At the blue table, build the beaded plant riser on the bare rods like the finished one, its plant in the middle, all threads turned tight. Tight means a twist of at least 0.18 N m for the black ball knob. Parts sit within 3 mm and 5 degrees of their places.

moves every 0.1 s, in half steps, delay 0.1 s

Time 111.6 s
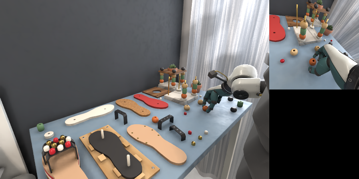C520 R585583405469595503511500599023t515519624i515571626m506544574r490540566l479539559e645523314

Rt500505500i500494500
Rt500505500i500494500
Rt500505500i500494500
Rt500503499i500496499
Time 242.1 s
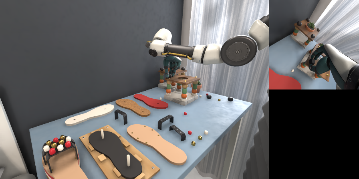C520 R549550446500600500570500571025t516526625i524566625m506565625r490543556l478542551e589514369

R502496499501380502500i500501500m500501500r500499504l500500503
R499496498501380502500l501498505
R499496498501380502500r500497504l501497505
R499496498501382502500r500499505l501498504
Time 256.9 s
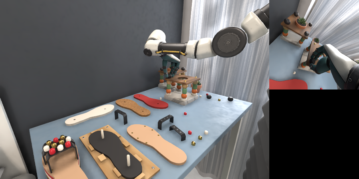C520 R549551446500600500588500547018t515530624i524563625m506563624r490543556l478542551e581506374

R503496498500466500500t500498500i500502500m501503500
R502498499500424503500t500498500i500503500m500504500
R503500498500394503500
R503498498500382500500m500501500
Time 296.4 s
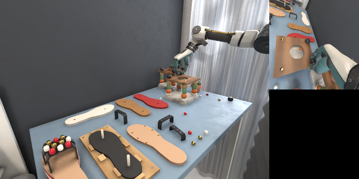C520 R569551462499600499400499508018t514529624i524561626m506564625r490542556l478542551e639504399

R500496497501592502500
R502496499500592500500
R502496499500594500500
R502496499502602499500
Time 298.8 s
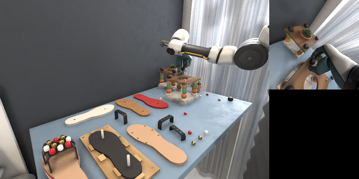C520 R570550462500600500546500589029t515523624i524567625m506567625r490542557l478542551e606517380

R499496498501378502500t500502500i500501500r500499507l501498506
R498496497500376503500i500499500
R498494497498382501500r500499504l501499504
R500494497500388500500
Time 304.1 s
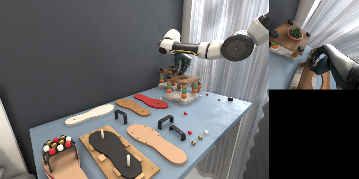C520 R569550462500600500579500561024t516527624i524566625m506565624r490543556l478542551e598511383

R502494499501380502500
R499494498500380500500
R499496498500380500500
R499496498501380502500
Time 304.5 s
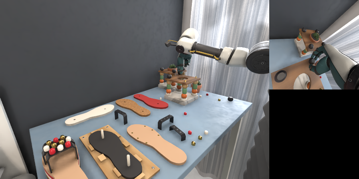C520 R570550462501600500507500600024t516527624i524566625m506565624r490543556l478542551e620521379

R498496497500384503500
R498494497500390503500
R498494497500396503500
R500496497500404503500i499498499
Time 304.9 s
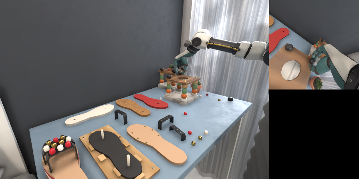C520 R570550462501600500439501579024t516527624i524567625m506565624r490543556l478542551e641515388

R499496498498410501500
R499496498498410501500
R499494498498408501500i500497499
R500494497498410501500
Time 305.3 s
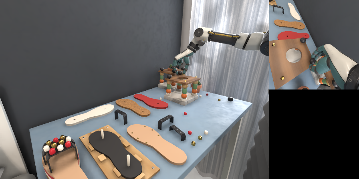C520 R569550462501600501401501516024t516527624i523566624m506566625r490543556l478542551e642506397

R500494497498418501500i500498500m501500500
R500496497498428501500
R500494497500434500500i500498500
R501494494500450500500
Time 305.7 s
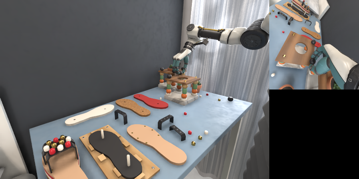C520 R569550463500600500409500459024t516527624i523566624m507566625r490543556l478542551e625499404

R501494494500474500500
Rm499499500
Ri500500501
Ri500500501
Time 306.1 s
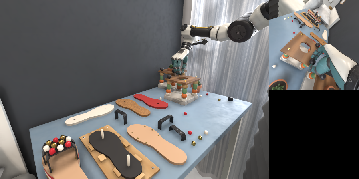C520 R569550462500600500421499439023t516527624i524564624m507566625r490543556l478542551e615493407

R499496496502502499500t499503501i500503501m500498501r500497510l501497509
R499496496502504499500m500501500
R500496497500512500500t499499500i500499500m501500500
R503498498500536500500t501515495i499490497m500493497r500500501l500500501
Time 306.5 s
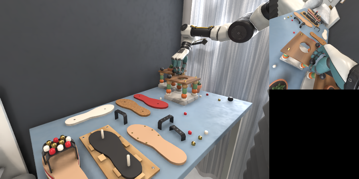C520 R569550462500600500420500440023t515527624i524566625m506565625r490541561l479540555e615493406

R502498496500560500500t503527489i498484495m499486494r500500497l501500497
R504496495500572500500t503531487i498482494m499484493
R502496496501578502500t505530487r500500497
R499496496501586502500t505529488i497483494r500500497l501500497
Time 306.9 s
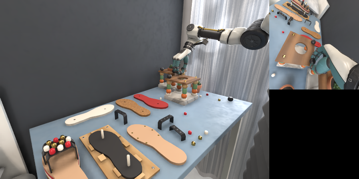C520 R569550463501600500404501472017t514531623i524563625m506563624r490540563l479539557e630501403

R499496496500592500500t506525490i497486495m500488495
R500496497500592500500t505521492i497488496m500490496r500500497
R500496497501590502500t506517495i497490497m500492497r500501497l500500498
R500498497503594500500t505512497i498492498m500494498
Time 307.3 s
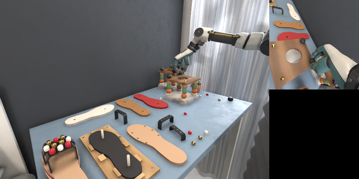C520 R569550462500600500403501525016t513532623i525562625m506563624r490540560l480539555e644508395

R500498497502598499500t504510498i498493498m500495499r500501498l500501498
R500498497499606498500t503508498i499494498m500497499r500501498
R499498498499614498500t503506498i498494498l500501499
R499498498500620497500r499501499l500501499
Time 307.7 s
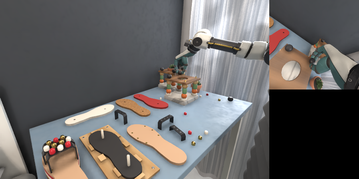C520 R569550462499600500448500585018t515530624i524564625m506563625r490541557l479540552e638517385

R500498497500622497500t502508498r499501499
R500498497500622497500t502514496i499492497m500495498l500501499
R500498497500624497500t502520493i498489496m499492497
R500498497500620497500t503521493i498489496r500501500l500501500
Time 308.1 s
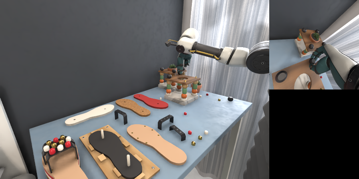C520 R569550462499600500518501598019t516529624i524563625m506562624r490542556l478541551e615520379

R500496497500610497500t503522492i498488496m500492497
R500496497499602498500
R500496497500570500500t503521493i498488497
R502496496502532499500t503519494i498489497m500493497
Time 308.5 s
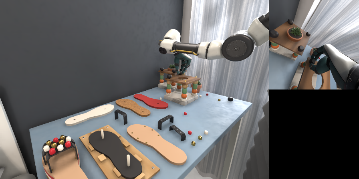C520 R569550462500600500584500554017t515530623i524562625m506562624r490543556l478542551e594507385

Rt503517495i498491497m499494498
Rt503514496i498492497m500496498
Rt503512497i498493498m500497499
Rt502507498i499496499m500498499
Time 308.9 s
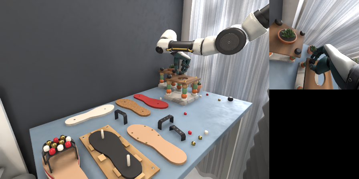C520 R569550462500600501594500533017t515530624i524562625m506562624r490543556l478542551e591504387

R500498497500496500500t500502500i500499500m500499500
R500498497500478500500t500499500i500501500m500502500
R500498497498444501500t500497500i500504500m500504500
R502498499498414501500
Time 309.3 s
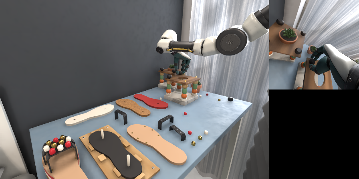C520 R569550462500600500592500539020t516528624i524563625m506562624r490543556l478542551e593505386

R502498499500394500500i500502500
R502496499503384500500i500501500r500500501l500500501
R500496497501380502500i500501500m500501500r500498503l501498503
R500494497501380502500m500502501r500497504l500499503
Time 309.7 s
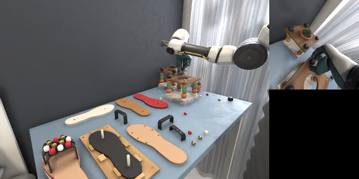C520 R570550462500600500546500589025t516526624i524567625m506566624r490543556l478542551e609518379

R500494497501378502500i500501500r500498504
R500496497501378502500r500498503l500500502
R498496497501384502500r500499503
R498496497498392501500r500500502
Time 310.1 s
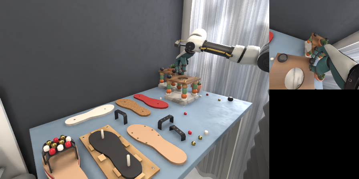C520 R570550462501600500463500593027t516526624i524568625m506568625r490540561l478541555e633519383

R499494498498398501500r500500502l500500502
R500494500500406503500r500500502
R500494500500410503500r500500502
R499496498498410501500l501500501
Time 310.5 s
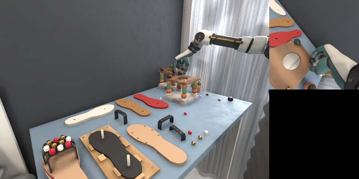C520 R570550462501600501414501551027t516526624i524568625m506568625r490540563l478540556e644510393

R499496498498410501500r500501501l501500501
R499494498498412501500r500501501
R499494498500420500500l500499501
R498496497500428500500
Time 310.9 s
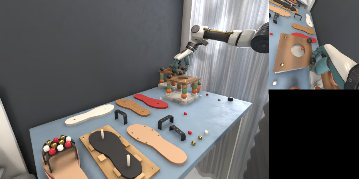C520 R570550462500600500401500483027t515525624i524568625m506568625r490540565l479540558e634503401

R500496497500432500500
R499494496500452500500l501500501
hold
R502496493502494499500
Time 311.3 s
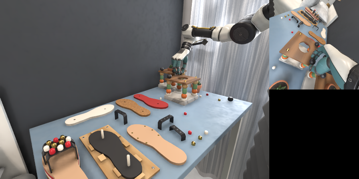C520 R569550463500600500417500444027t515525624i524568625m506568625r490540566l478539559e616494406

hold
hold
hold
R500496497500504500500t500501500i500498500m500498500
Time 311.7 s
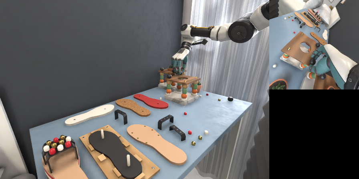C520 R569550462500600500421500439027t515525624i524568625m506568625r490541566l479540559e615493406

R500496497500510500500t500504500i500495500m500495500
R503496498500534500500m500496500
R502496496500556500500
R502496496501568502500t500506499i499497499m500496499
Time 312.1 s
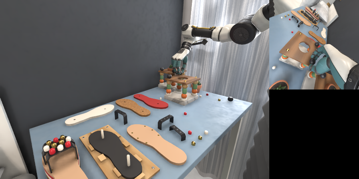C520 R569550463500600500415500448022t516528624i524565626m506565626r490541566l479540559e620496405

R502496496501576502500t502521493i498490496m500488495r500500497l500500498
R500496497500586500500t504532486i497484493m499483491
R500496497500590500500t504526490i498486495m499485493r500500497l500500497
R500496497501592502500t503522492i498488496m499487494r500500497
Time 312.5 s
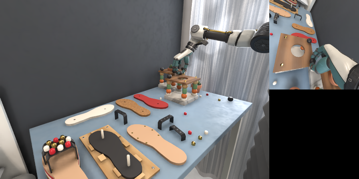C520 R569550462501600500400501498017t515532623i524563625m506564625r490540564l479540558e638504400

R500496497501590502500t503521492m500488495r500500497l501501498
R500498497500592500500t502517494i498490497m500490496r500500497l501501498
R499498498500598500500t502514495i498491497m500491496r500500497l500501498
R499498498500606500500t502512496i498492498m500492497l500500498
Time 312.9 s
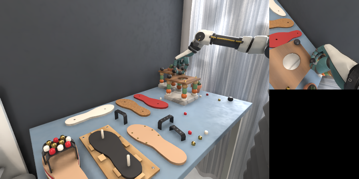C520 R569550462500600500414500551016t515532623i524563625m505563625r490540561l479540556e644512391

R500498500502612499500t501512496r500501497l500500498
R502498499500618497500i498493498m501493497l500501498
R502498499500618497500t501512497l500501498
R502498499500622497500r500501499
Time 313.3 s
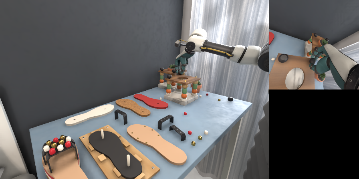C520 R569550462499600500473500596017t516531623i524563625m505563625r490541558l479541553e628521381

R502498499500622497500t501514496i498492498
R500498497500618497500t501515495r499501499
R500498497502612499500r499501499
R502498496500606500500
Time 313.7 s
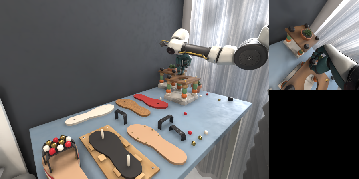C520 R569550462500600500563500578018t516530624i524563625m507563624r490542556l478542551e604515381

R503496498500578500500
hold
R502496496500508500500
hold
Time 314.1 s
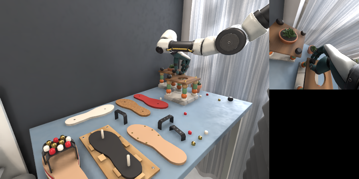C520 R569550462500600500594500534018t515530623i523563625m507563624r490543556l478542551e592504387

hold
R502496496500498500500t500511497i499495498m499495498
R502496496500488500500t500503499i500498499m500499499
R502498496500456500500t500499500i500501500m500501500
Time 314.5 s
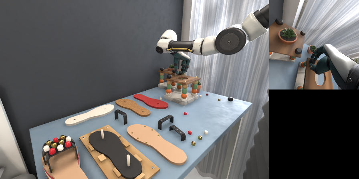C520 R569550462500600500594500534018t516530624i523563625m506563624r490543556l478542551e592504387

R502498496500420500500t500497500i500503500m501503500
R503498498500398500500
R502496499500386500500
R500496500501380502500
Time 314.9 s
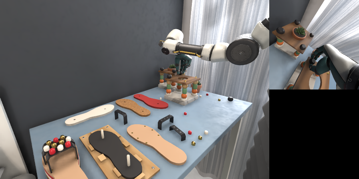C520 R570551462500600499568501573024t516527624i524566625m507565624r490543556l478542551e602514381

R499496498501378502500
R500496497501378502500t499501500
R500494497501380502500i500501500m500501500r500500501
R498494497501382502500
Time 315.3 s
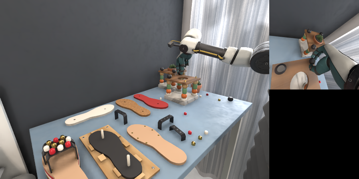C520 R570551462501600499491501600024t516527624i524567625m507566624r490543556l478542551e625521380

R498494497500390503500
R498494497500396503500
R499494498500402503500
R499494498500408503500
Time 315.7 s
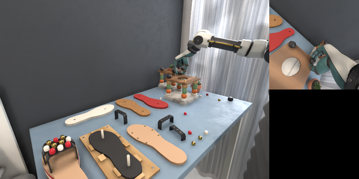C520 R570551462501600500422501563025t515528624i524568625m507567624r490542557l478542551e643513390

R499494498500410503500
R499494498500408503500
R499496498498408501500
R499496498500416500500m500499500
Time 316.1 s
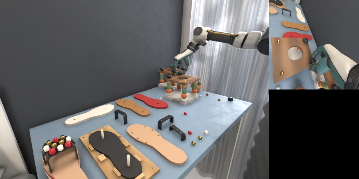C520 R570551462500600500400500503025t515528624i524567625m507567624r490542557l478542551e639505399

R498494497500426500500
R500494497500432500500t500499500r500499502l500499501
R499494496500444500500m500501500
R501494494500468500500l500499501
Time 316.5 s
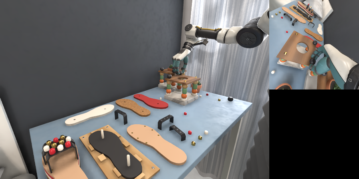C520 R569551463500600500413500451025t515527624i524567625m507566625r490542557l478541552e621497405

Rr500500502l500500502
R504496495
R502496496r500500502
Rt500503501i500496501m499497501r500499506l501498506
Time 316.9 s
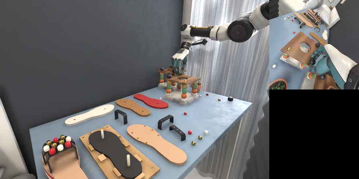C520 R569550462500600500421500439026t515526624i524567625m507567625r490541560l478541554e615493407

R499496496500504500500m499496501
R499496496500508500500t500503500i500496500
R503496498502530499500t500506499i499497499m500498499r500500501l500500501
R503498498502554499500t501513496i499494497m500496497r500500497l501501498
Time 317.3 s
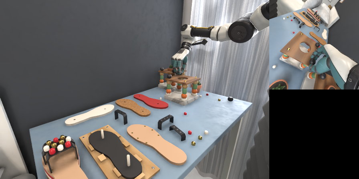C520 R569550462500600500419500441022t515527625i524564626m506565626r490540566l479539559e616494406

R504496495501568502500t501515495i499493497m500494497
R502496496501576502500t502514495i499492497r500500497l501501497
R500496497501584502500t503519493i498489497m500490496r500500497
R500496497500590500500t504524491i498487496m500488495l500500498
